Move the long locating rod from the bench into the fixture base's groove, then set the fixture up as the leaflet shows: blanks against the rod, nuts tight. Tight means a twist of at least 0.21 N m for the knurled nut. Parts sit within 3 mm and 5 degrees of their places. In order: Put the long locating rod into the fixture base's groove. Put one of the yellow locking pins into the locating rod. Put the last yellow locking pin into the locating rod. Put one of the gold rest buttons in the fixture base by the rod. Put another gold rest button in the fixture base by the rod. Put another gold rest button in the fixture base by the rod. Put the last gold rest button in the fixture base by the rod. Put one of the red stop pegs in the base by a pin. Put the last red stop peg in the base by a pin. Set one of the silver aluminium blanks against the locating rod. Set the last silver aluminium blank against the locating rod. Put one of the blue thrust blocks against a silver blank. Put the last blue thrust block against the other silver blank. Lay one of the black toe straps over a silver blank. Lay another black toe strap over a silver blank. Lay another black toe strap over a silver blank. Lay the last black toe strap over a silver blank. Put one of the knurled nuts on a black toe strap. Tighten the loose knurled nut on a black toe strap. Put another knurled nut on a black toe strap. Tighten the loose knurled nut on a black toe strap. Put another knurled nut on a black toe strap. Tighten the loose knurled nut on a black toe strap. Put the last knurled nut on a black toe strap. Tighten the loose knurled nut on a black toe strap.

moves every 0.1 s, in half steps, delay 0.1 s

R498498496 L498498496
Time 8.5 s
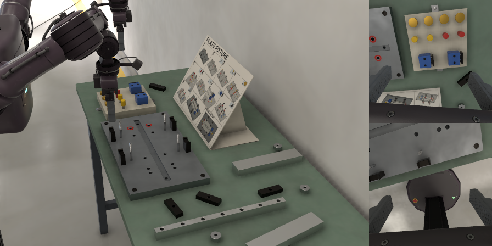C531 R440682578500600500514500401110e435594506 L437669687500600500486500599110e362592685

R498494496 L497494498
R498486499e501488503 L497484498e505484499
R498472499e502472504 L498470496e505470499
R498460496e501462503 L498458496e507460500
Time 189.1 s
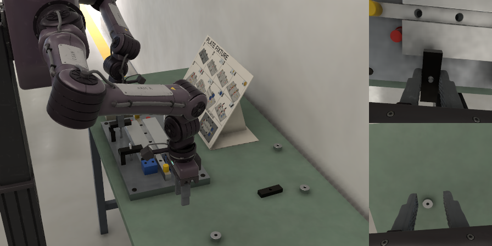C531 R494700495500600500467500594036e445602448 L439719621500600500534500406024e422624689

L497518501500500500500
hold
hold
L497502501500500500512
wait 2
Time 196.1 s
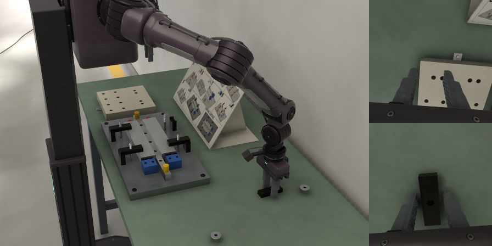C531 R562738550500600500461500592029e522614516 L460700722500600500534500406036e393599729

hold
hold
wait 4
R495484501
R485470510
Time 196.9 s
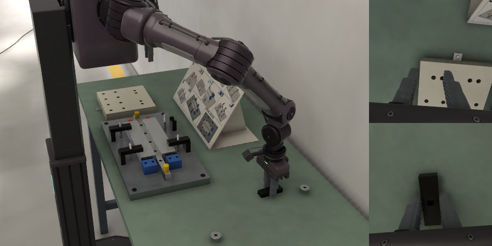C531 R562736550500600500461500592024e521614515 L460700722500600500534500406036e393599729

R462464533
R438466554500502500500
R425468567
R423470570500502500500e507494509
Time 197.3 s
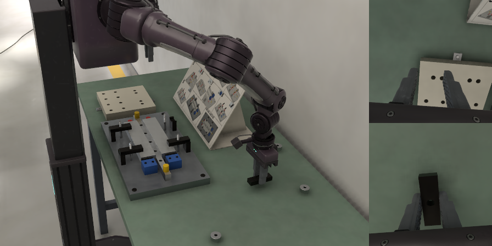C531 R552730558500600500462500592024e520611513 L460700722500600500534500406036e393599729

R423472570e511496516
R421474569e514498523
R422472568500502500500
R422472568
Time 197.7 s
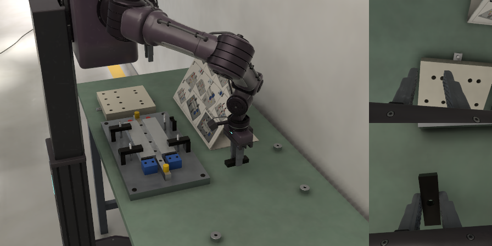C531 R534723576501600500463500593024e523610516 L460700722500600500534500406036e393599729

R420472567
R421472569501502503500
R421472569
R422472568500502500500
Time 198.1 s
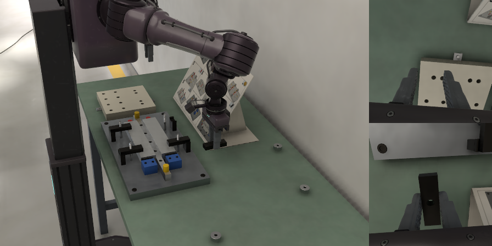C531 R516718592500600500464500593024e527613527 L460700722500600500534500406036e393599729

R422472568e522510583
R421472569e519510593
R421472569500502500500e514510597
R422472568e510490611
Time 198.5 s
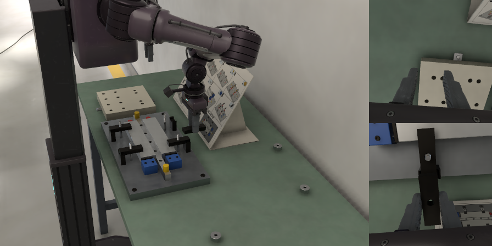C531 R502712605500600500465500594024e531615541 L460700722500600500534500406036e393599729

R422472568e503474623
R423472566500502500500e493472621
R425482563e481472617
R434498556e476484598
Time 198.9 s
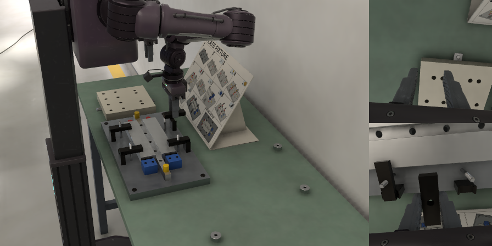C531 R485707621500600499466501594024e531612567 L460700722500600500534500406036e393599729

R459516534e479506558
R484526511
R496518500
hold
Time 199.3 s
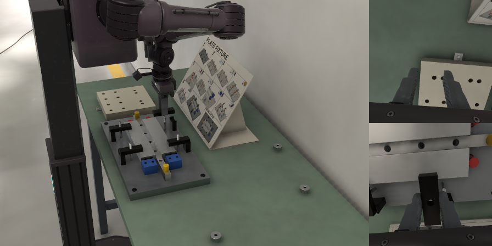C531 R477711627500600499466501594024e527612582 L460700722500600500534500406036e393599729

hold
hold
R500500512
R503502523
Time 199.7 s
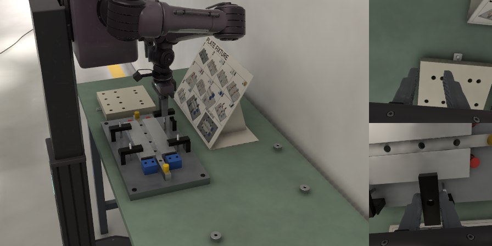C531 R478711628500600500467500594024e526612583 L460700722500600500534500406036e393599729

R502502527
R502502524502502501500
R501504514
R499506502
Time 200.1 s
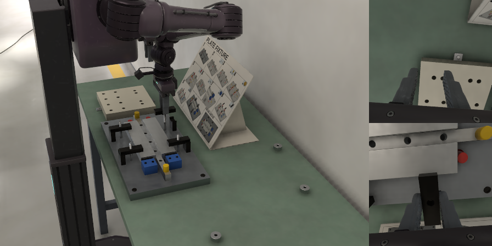C531 R478712634500600500467500594024e525613585 L460700722500600500534500406036e393599729

R499508497
R499512497
R499522497
R499530497
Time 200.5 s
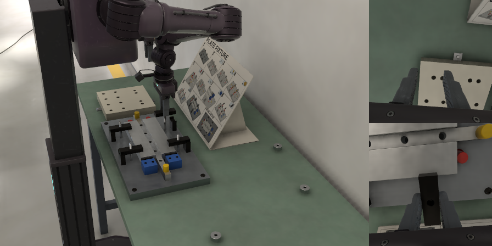C531 R478715634500600500467500595024e525614585 L460700722500600500533500406036e393599729

R498532499
R499530497
R498518496
hold
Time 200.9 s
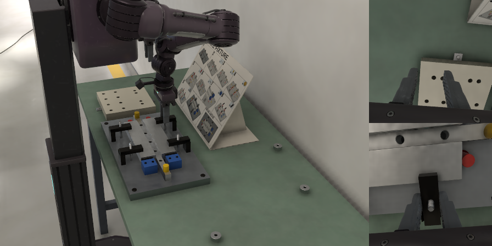C531 R478722634500600500467500595024e523619586 L460700722500600500534500406036e393599729

hold
hold
R499500497500500500512
hold
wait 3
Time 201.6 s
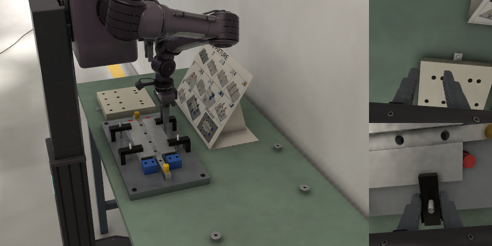C531 R478723634500600500467500595033e523619586 L460700722500600500534500406036e393599729

hold
R499490497
R499476497
R499452497
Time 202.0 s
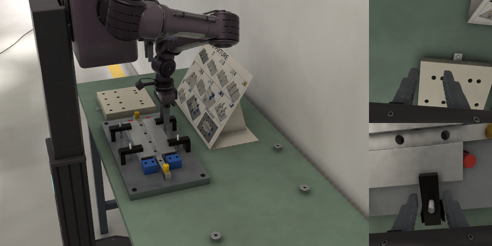C531 R478721634500600500467500594036e524618585 L460700722500600500534500406036e393599729

R503426495
R515414490500496500512
R532420482500490500500e520436475
R549440473500480500500e523428462
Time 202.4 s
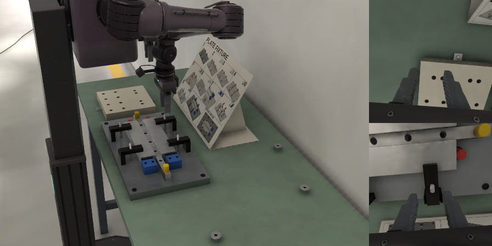C531 R481705633500600501465499594036e528607581 L460700722500600500534500406036e393599729

R560462466500466500500
R572478462500460500500
R585492455498458499500
R591498454500456500500
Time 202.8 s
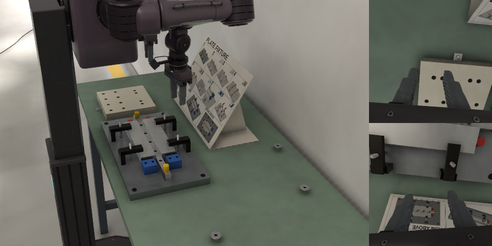C531 R493698627500600500446500584048e531598571 L460700722500600500534500406036e393600729

R592500452500456500500
R592500452500456500500
R592500452500456500500
R593500453500458500500e497474451
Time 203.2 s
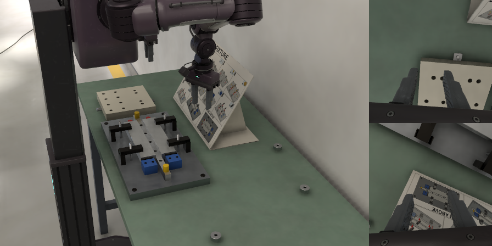C531 R516698616500600500419500559048e533591552 L460700722500600500534500406036e393599729

R592500455500456500500
R592500459500456500500
R593500469501456498500
R596498480501456498500
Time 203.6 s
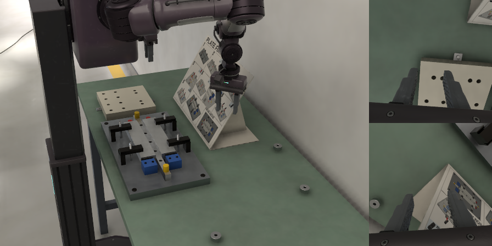C531 R537699607499600500404499529048e532587545 L460700722500600500534500406036e393599729

R596500492500456500500
R596500504498456499500e505516526
R594502514501456498500e507530539
R586510519501456498500e506538548
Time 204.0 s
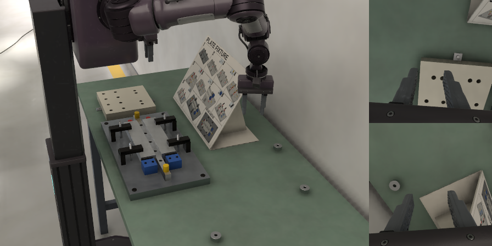C531 R558699606499600500400499496048e533589550 L460700722500600500534500406036e393599729

R577520520501458498500e504538556
R562540516500466500500e503554560
R549562511500480500500e495566562
R531580507501492498500e494574557
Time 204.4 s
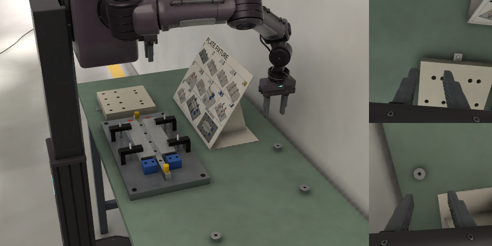C531 R573704611499600500404499471048e533597559 L460700722500600500534500406036e393599729

R515590502e488582547
R503582499e485572540
R498558496e485552528
R497530498
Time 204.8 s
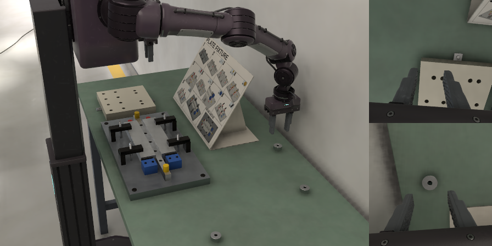C531 R578722612499600500406499467048e531612568 L460700722500600500534500406036e392599729

hold
R498500496
hold
hold
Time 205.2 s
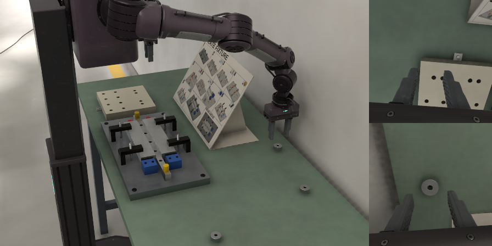C531 R578726612500600500406500467048e530615570 L460700722500600500534500406036e393599729

hold
hold
R498498496
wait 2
R499508495
R499522495
R496536495
R498540496
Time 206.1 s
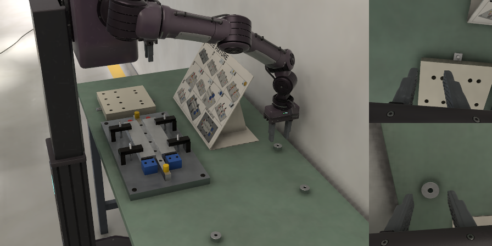C531 R578730611500600500406500467048e528619572 L460700722500600500534500406036e393599729

R498536496498498499500
R498526496
R497512498500500500500
hold
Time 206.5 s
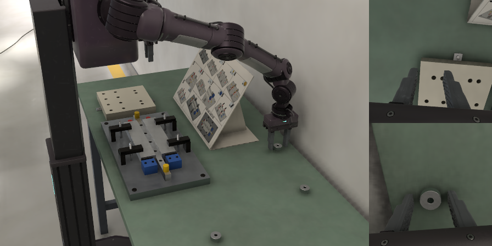C531 R579737611500600499406500466048e525625577 L460700722500600500534500406036e393599729

hold
R497498493500500500460
R496498495500500500460
R495498497500500500460
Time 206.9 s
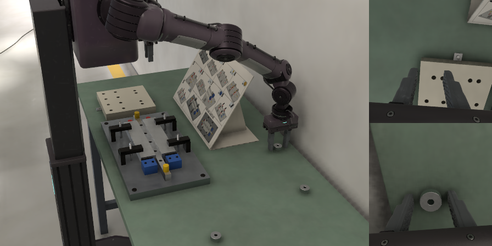C531 R579737611500600500406500467048e524626577 L460700722500600500534500406036e393599729

hold
R496496495500500500460
R496498495500500500469
hold
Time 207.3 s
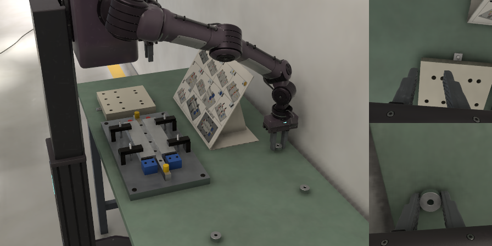C531 R578737611500600499406499467029e524626578 L460700722500600500534500406036e393599729

hold
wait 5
R496496495
hold
R496496495
